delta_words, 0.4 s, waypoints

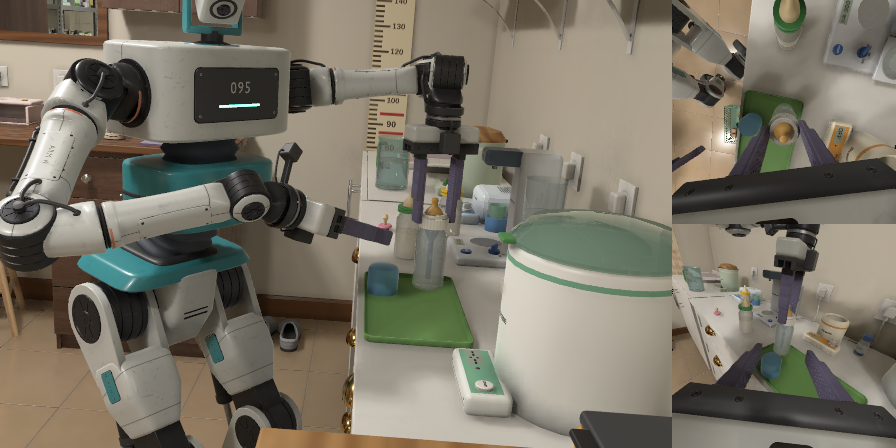R 70 319 1189, 73 33 60, 64 -1 -77, 80. L 199 312 1297, 0 100 0, 96 0 30, 55. Base. Camera 453, 1 25 97, 100 -6 0

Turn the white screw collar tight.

R left 12 up 5 near 10 tipaway 0 L down 1 tipaway 0 close 10 B500500500
